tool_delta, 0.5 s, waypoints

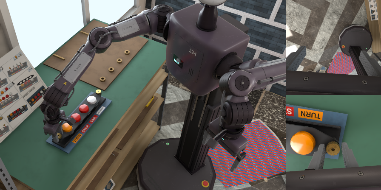R -319 1175 817, 0 100 0, -25 0 -97, 33. L 284 839 531, 0 100 0, -61 0 79, 110. Base. Camera 1247, 4 74 68, 100 -5 0

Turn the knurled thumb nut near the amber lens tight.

R500500500500501372500 L500500500500500500500 B500500500
